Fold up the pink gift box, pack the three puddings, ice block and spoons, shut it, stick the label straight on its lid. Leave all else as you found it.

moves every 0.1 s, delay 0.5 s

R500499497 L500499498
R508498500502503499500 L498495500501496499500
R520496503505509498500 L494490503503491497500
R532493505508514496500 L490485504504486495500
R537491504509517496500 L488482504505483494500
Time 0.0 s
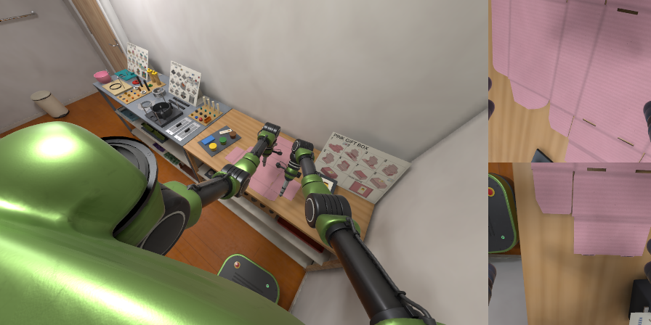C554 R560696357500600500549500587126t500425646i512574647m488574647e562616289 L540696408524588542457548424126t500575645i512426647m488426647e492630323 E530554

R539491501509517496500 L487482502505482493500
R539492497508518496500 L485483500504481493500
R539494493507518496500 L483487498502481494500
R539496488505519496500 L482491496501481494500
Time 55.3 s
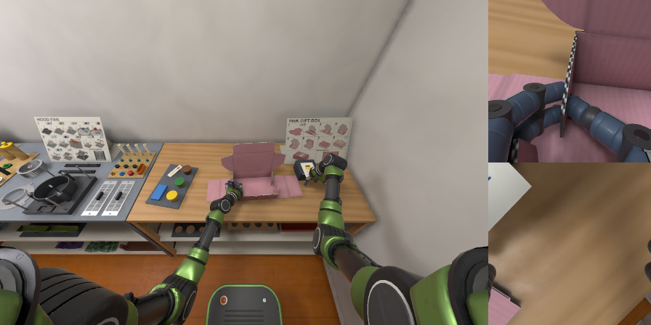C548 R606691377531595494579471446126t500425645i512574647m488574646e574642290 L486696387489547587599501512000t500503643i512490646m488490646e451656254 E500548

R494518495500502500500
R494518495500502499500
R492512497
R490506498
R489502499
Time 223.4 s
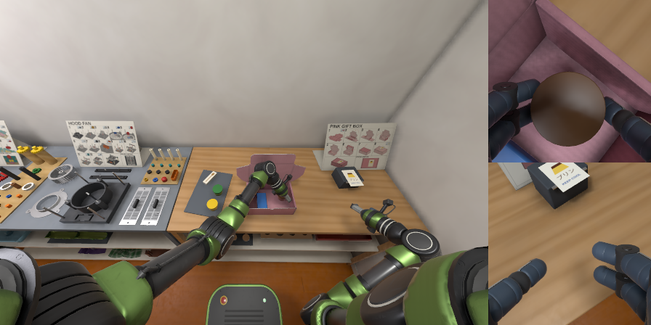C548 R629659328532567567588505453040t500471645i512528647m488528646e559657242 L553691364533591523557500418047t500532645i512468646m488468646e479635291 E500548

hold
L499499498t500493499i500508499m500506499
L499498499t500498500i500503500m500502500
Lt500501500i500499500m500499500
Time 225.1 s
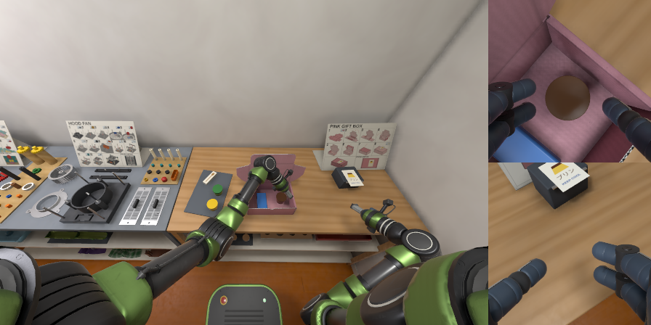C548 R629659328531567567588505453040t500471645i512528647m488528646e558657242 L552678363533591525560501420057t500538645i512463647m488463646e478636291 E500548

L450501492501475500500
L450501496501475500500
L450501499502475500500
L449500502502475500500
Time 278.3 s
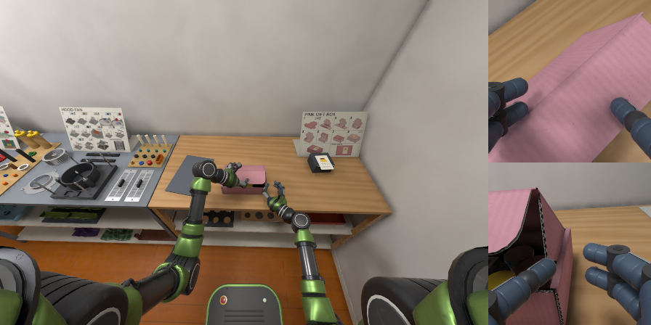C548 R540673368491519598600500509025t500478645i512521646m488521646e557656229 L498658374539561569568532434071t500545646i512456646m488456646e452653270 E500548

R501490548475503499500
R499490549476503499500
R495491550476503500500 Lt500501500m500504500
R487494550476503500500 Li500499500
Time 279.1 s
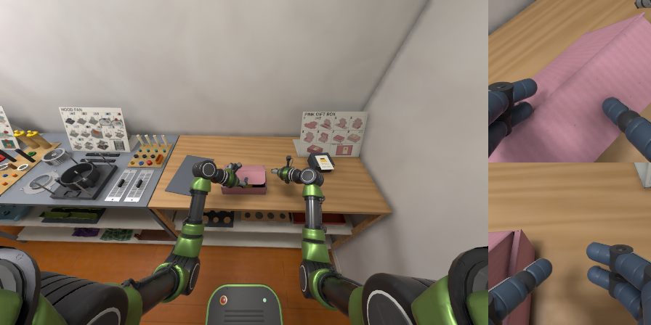C548 R552668391499569572600500502030t500476645i512523647m488523647e561654265 L498658374539561569567532434058t500537645i512464646m488460647e452653269 E500548

R437508528489500500500 L500502500504500504500t500501500
R438509527490500500500 L501503500504500505500
R441513524491500500500 L501504501504500505500
R447517520492500501500 L501504500505500505500
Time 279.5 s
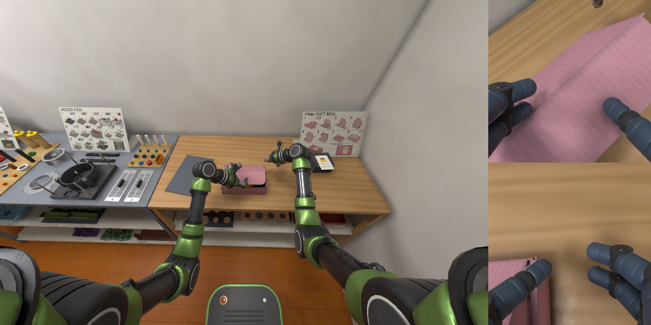C548 R542668406500585553600500500030t500476645i512523647m488523647e559643290 L498658374539561569567533434059t500538645i512463646m488460647e452653268 E500548

R463523511 L500504500505500504500m500501500
R480528501 L500503500504500504500
R494528493500500500500 L500503500503500503500
R499523489 L501503501504499504500
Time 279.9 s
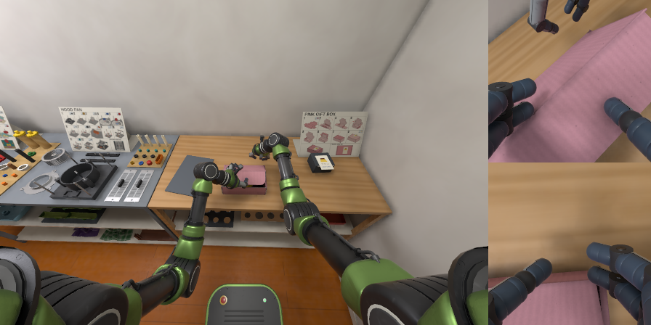C548 R521672416501591541600499499030t500476645i512523647m488523647e551631305 L498659374536559572566538435059t500539645i512463646m488461647e452653268 E500548

R500514491 L502507503505499504500
R500507495 L502511506505500505500
L501515509m500502500
L500515511t500505501i500494501m500496500
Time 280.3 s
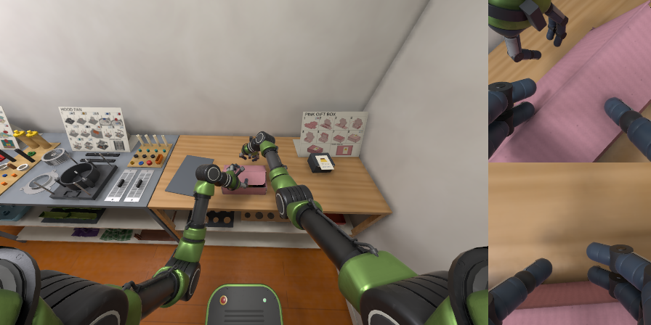C548 R509680420501593536600500499030t500476645i512523647m488523647e544620315 L498660375533558575564545437059t500539645i512463646m488462647e453653266 E500548

L500514513499500499500t500500501i500500501m500501500
R501499499 L499513513497499497500t500499500
L499515510497499496500i500503500
L499517503
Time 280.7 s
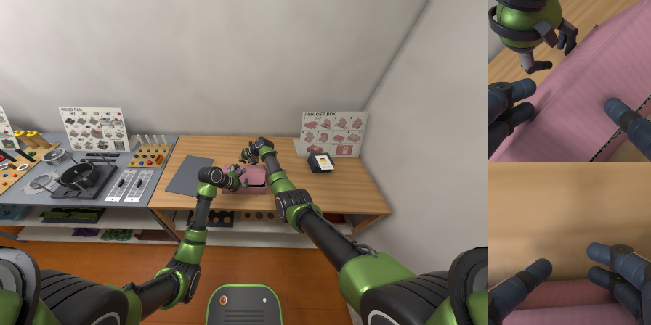C548 R509685418501593536600499499030t500476645i512523647m488523647e543622313 L498662376531555577562551440059t500539645i512463646m488462647e453654265 E500548

L500517497499500498500
Rm500501500 L500515492498500498500
L500512493
hold
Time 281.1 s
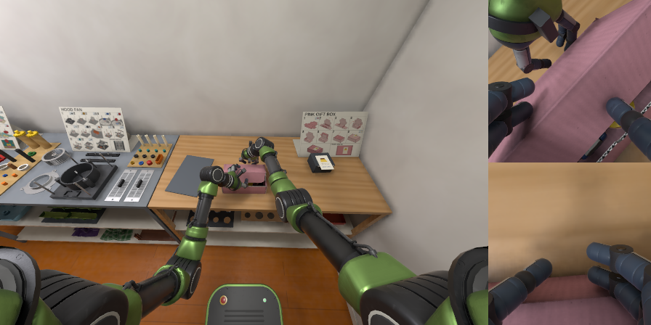C548 R509685418501593536600499499030t500476645i512523647m488523647e543622313 L498667380531556577562549439062t500541645i512462647m488461647e453653267 E500548

hold
hold
hold
R500489503 L500502496497499498500t500498500m500502500
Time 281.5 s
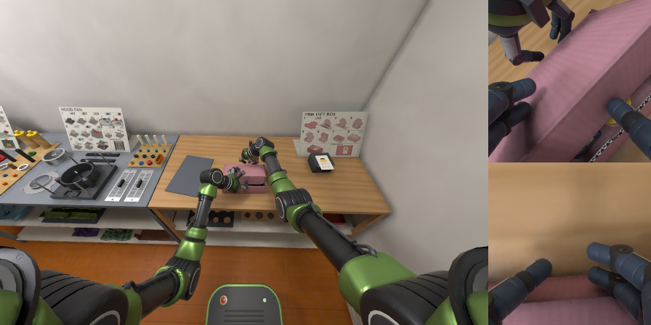C548 R509685418501593536600499499030t500476645i512523647m488522647e543622313 L498672379533557575563546438063t500542645i512463647m488459647e453653266 E500548

R501477507 L501504493495499496500t500499500m500501500
R504462505m500501500 L503503490490498494500t500502500i500498500m500499500
R510454499502500500500 L505501490486497492500t500503500i500497500m500498500
R524457486505500500500 L506498490483497491500t500505500i500495500m500498500
R540465476508500500500 L505499490482498490500t500503500
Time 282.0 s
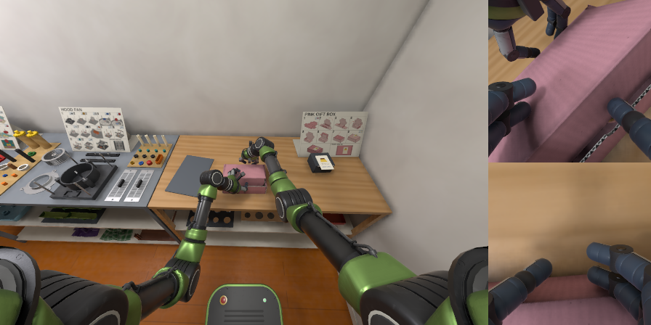C548 R509685418501593536600499499030t500476645i512523647m488522647e543622313 L498673379533557575563546437064t500542645i512463647m488459647e452654265 E500548

R552474468510500500500 L503500492481498490500
R557479465511500500500 L502503493481499490500m500505500
R558482465511500500500 L501506495481499491500m500506500
R556483467511500500500m500499500 L499508496481499493500m500507500
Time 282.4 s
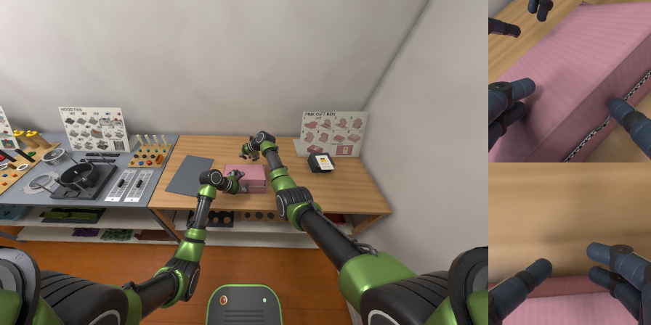C548 R510675419501593536600500499030t500476645i512523647m488523647e544622313 L499674376535562570566537435069t500543645i512462647m488453647e452653266 E500548

R548485471509500499500 L499508497484500494500m500507500
R537488477507500499500 L499508497487500496500m500507500
R522493485 L499505497492500497500
R511497493502500500500
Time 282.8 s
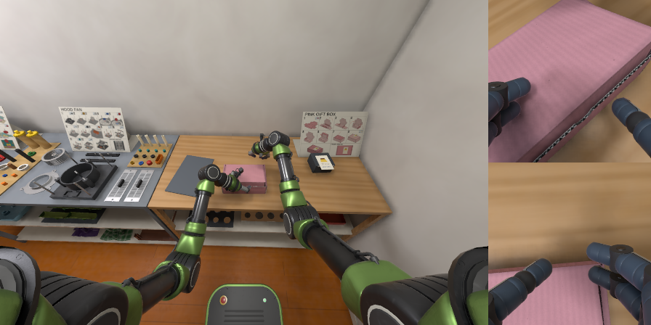C548 R525664411500589546600500499030t500476645i512523647m488524647e551635301 L500674374541571557571515431075t500546645i512458647m488449647e452652271 E500548

hold
L500500499499500500500m500502501
Lm500501501
hold
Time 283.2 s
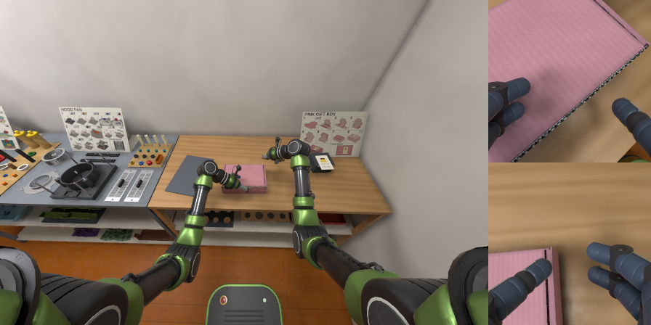C548 R542659401500583556600500499030t500476645i512523647m488523647e558644289 L500677373546577543571497430073t500546645i512458647m488454646e452650276 E500548

R506500498501499497500t500499500i500501500m500501500 L501495499t500491501i500508500m500509500
R518502498503496493500 L501486499t500488500i500512499m500512499
R532504497505493489500 L499477502499498500500t500488500i500512500m500512500
R544505496507491485500m500501500 L496471507497495501500t500488500i500512500m500512500
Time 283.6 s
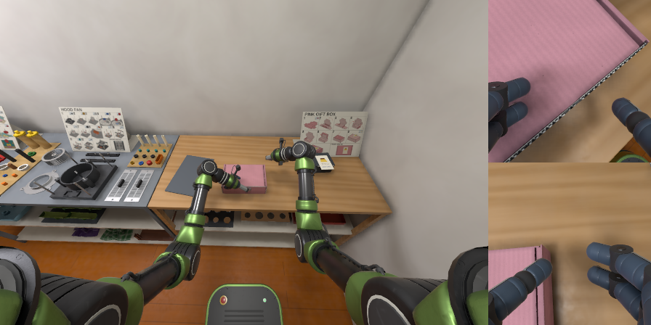C548 R545659400500582557600500499030t500476645i512523647m488523647e559645287 L500678372547578541571493430072t500546645i512458647m488456646e452650277 E500548

R550506495508490483500 L492474512495491503500t500488500i500505500m500511500
R553507496509489481500 L489483517494489504500t500495500i500506500m500505500
R553507496509489481500 L488491519493487504500i500502500m500501500
R553508496508489481500 L487496520492486505500t500496499i500505499m500503499
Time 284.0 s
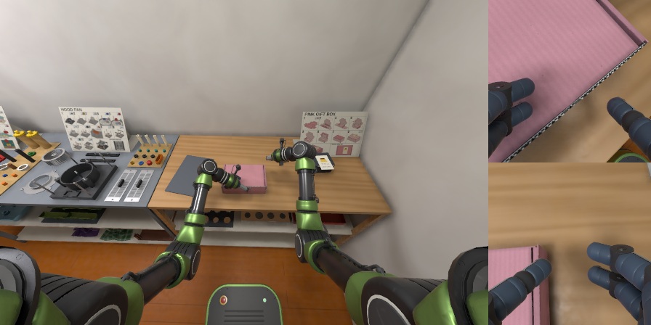C548 R546659400502581558600497501031t500475645i512524647m488523647e560645287 L500677372547579540571493430059t500539646i512464647m488463647e452649277 E500548

R553507495508489481500 L487497521492486505500t500497500i500502500m500502500
R553507496508489481500 L486498520492486505500t500495499i500504499m500504499
R553507495509489481500 L486498520492486505500t500501500i500499500m500499500
R554507495509489481500 L486498520492486505500t500501500i500499500m500500501
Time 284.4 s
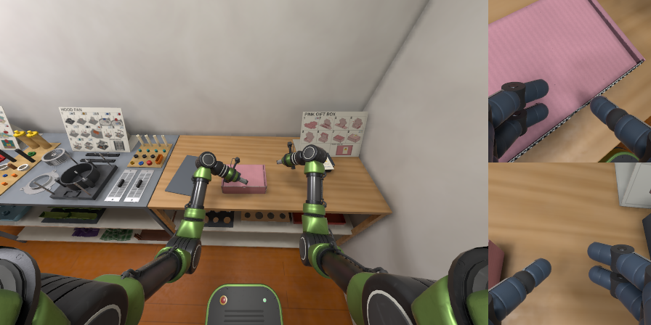C548 R562661399509575566597478511032t500475645i512524647m488524647e564646284 L498669376541582540577492437035t500526646i512474647m488475647e452647282 E500548

R554507495509490481500 L487498520492486505500m500500501
R554507496509490480500 L487498521492486505500
R554508496509489480500 L487498521492486505500
R554507496509489480500 L486498521492486505500
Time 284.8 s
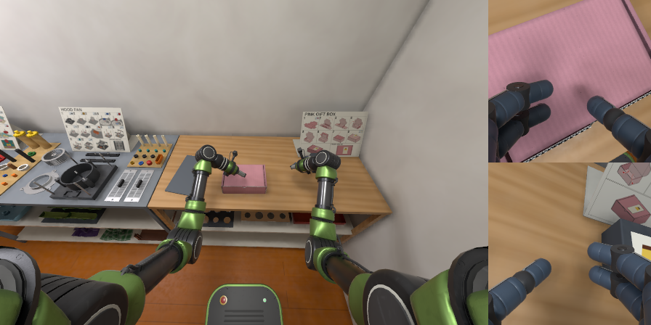C548 R580663398515565575588456520032t500475645i512524647m488524647e568648281 L493668383531588537586491451029t500524645i512478646m488477646e452644288 E500548

R554508495508489481500 L486498520493486505500
R553507495508489481500 L486497520493486505500
R550513496508490482500 L487498520493486505500
R544525496507492484500 L487498519493487504500
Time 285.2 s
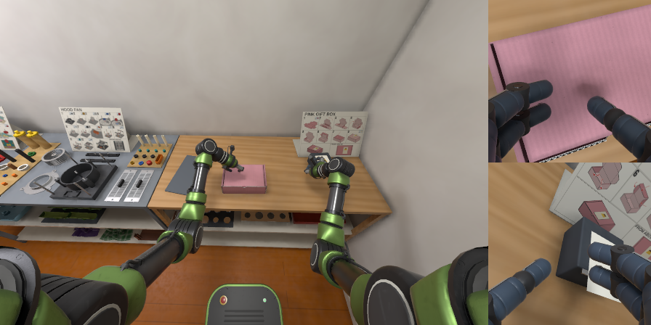C548 R599666398518553583573436525032t500475645i512524647m488524647e572649278 L488668390520592533594492466030t500524645i512477646m488477647e453640294 E500548

R532534497505494489500 L489498516494489504500
R517537497503497493500 L491498513495491503500
R506528498 L493498509496493502500
R500516498 L496499504498496501500
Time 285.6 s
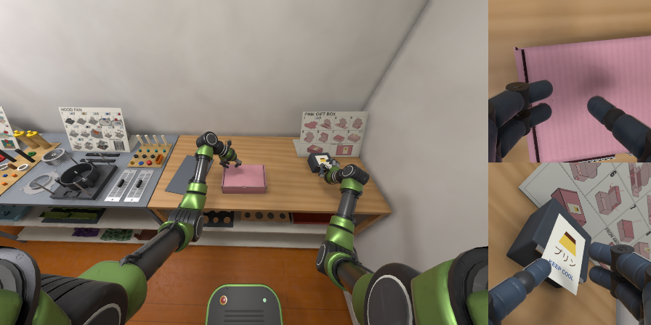C548 R617669397517540590553419526032t500475645i512524647m488524647e577648276 L484667397510596526598495483030t500524645i512477646m488477647e453634301 E500548

hold
hold
hold
hold
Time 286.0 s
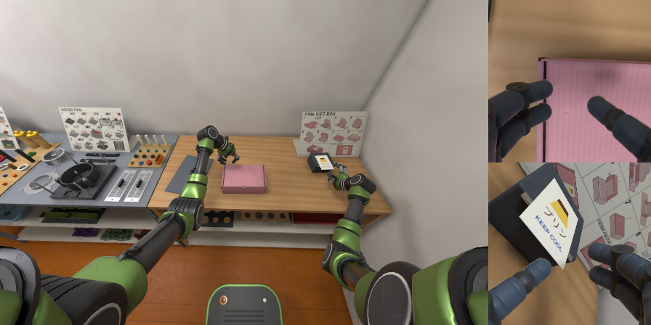C548 R629678396514531594539411524032t500475645i512524647m488524647e581647276 L480667403502598519600499497030t500524645i512477646m488477647e453628308 E500548

hold
hold
hold
hold
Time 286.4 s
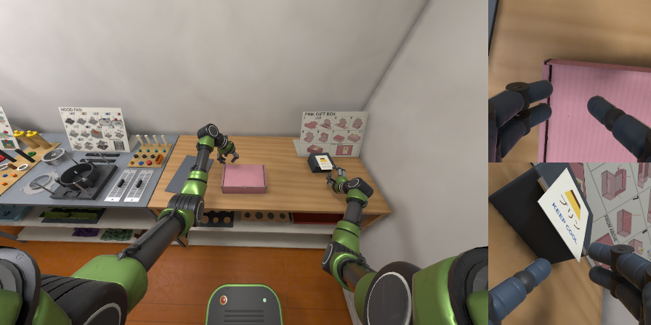C548 R630682396514531594538410523032t500475645i512524647m488524647e581647275 L479667404500599517600500500030t500524645i512477646m488477647e453626309 E500548

R498498508
R497498516
R496498523
R496499522
R496499515
hold
R499498501
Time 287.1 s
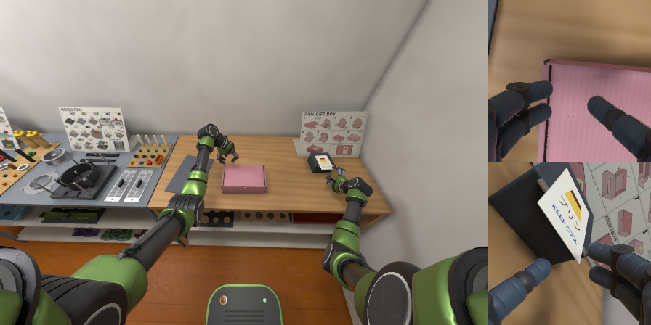C548 R630683398514531594538410524032t500475645i512524647m488524647e581647276 L479667404500598517600500500030t500524645i512477646m488477647e453626309 E500548

hold
hold
hold
Rt500504500i500495500m500495500
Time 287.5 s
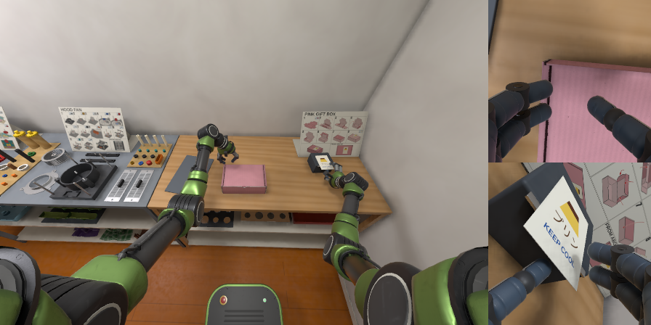C548 R628683404514531594538410524032t500475645i512524647m488524647e582644281 L479667404500598517600500500030t500524645i512477646m488477647e453626309 E500548

hold
Rt500504500i500495500m500495500
Rt500504500i500495500m500495500
Rt500504500i500495500m500495500
Rt500504500i500495500m500495500
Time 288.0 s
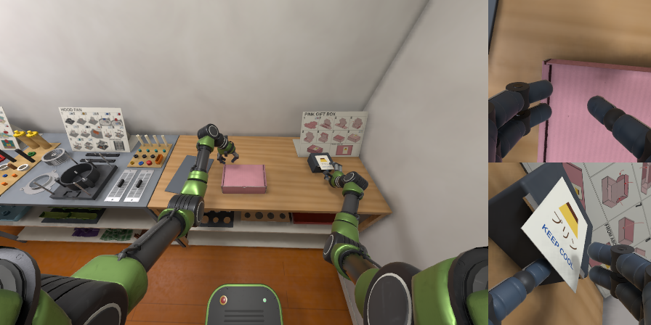C548 R629682405514531594538410524032t500475645i512524647m488524647e582644282 L479667404500598517600500500030t500524645i512477646m488477647e453626309 E500548

Rt500504500i500495500m500495500
Rt500504500i500495500m500495500
Rt500504501i500495500m500495500
Rt500504501i500495500m500494500
